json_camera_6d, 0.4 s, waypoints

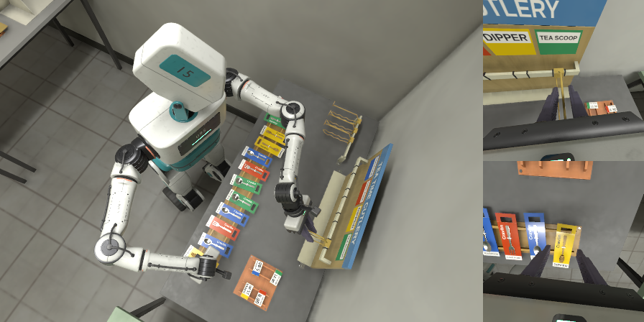R -158 419 1158, -17 28 95, -53 79 -32, 67. L 257 272 1026, 45 66 59, -43 75 -50, 26. Base. Camera 1311, 5 -35 -93
{"right": {"position": [-0.158, 0.419, 1.158], "rotation": [0.833, 0.553, -0.013, -0.526, 0.786, -0.324], "gripper": 0.067}, "left": {"position": [0.257, 0.272, 1.026], "rotation": [0.779, 0.028, -0.627, -0.433, 0.747, -0.505], "gripper": 0.026}, "base": [0.000, 0.000, 0.000]}

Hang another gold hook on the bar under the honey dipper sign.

{"right": {"position": [-0.158, 0.419, 1.158], "rotation": [0.833, 0.553, -0.013, -0.526, 0.786, -0.324], "gripper": 0.067}, "left": {"position": [0.245, 0.246, 0.994], "rotation": [0.779, 0.029, -0.626, -0.433, 0.748, -0.504], "gripper": 0.026}, "base": [0.000, 0.000, 0.000]}
